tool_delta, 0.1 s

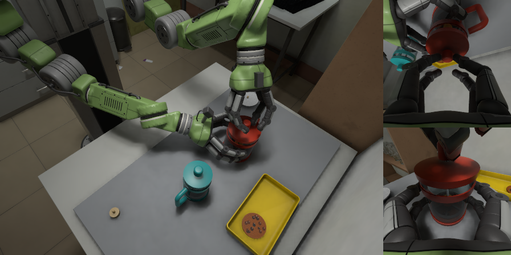R 156 532 345, 96 24 -13, -14 0 -99, 86, tips 18 -51 146, 18 52 147, -18 51 147, -18 -49 147. L 162 439 332, 12 85 -52, 97 0 23, 21, tips 18 18 147, 18 -19 146, -18 -19 146, -18 19 146. Base. Camera 600, 3 81 59, 100 -4 0

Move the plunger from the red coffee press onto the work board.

R500500500500500500498t500502500i500499500m500498500r500502500 L500500500500500500494t500498500i500501500m500504500r500496500 B500500500
